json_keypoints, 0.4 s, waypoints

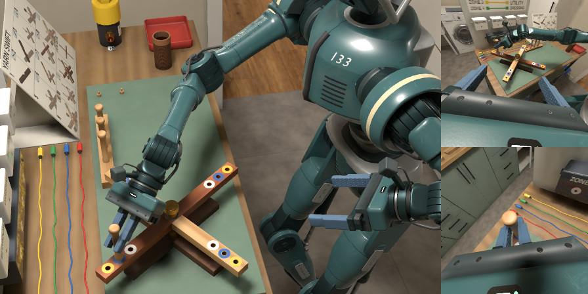R 661 155 150, 66 46 -60, 57 -82 0, 14. L 297 346 330, 64 -66 -39, -75 -66 -12, 110. Base. Camera 770 1023 1221, -27 -68 -69, -93 37 0
{"right": {"points": [581.5, 99.8, 221.9, 651.1, 168.6, 150.4, 670.4, 140.6, 150.3]}, "left": {"points": [220.2, 425.1, 376.7, 248.7, 303.1, 322.6, 345.7, 388.4, 337.6]}, "base": [0.0, 0.0, 0.000]}

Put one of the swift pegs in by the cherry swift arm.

{"right": {"points": [582.4, 97.9, 217.9, 655.8, 161.2, 146.4, 667.4, 144.4, 146.3]}, "left": {"points": [220.3, 425.1, 376.7, 248.8, 303.0, 322.6, 345.7, 388.3, 337.6]}, "base": [-0.2, 0.0, 0.000]}
